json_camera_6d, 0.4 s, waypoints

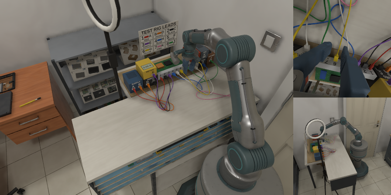R 254 -171 1194, 5 65 76, -90 36 -25, 30. Base. Camera 873, -6 -68 -73
{"arm": {"position": [0.254, -0.171, 1.194], "rotation": [0.438, 0.669, -0.601, -0.898, 0.360, -0.253], "gripper": 0.030}, "base": [0.000, 0.000, 0.000]}

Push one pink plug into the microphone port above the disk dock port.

{"arm": {"position": [0.273, -0.170, 1.178], "rotation": [0.265, 0.723, -0.638, -0.963, 0.228, -0.142], "gripper": 0.050}, "base": [0.000, 0.000, 0.000]}
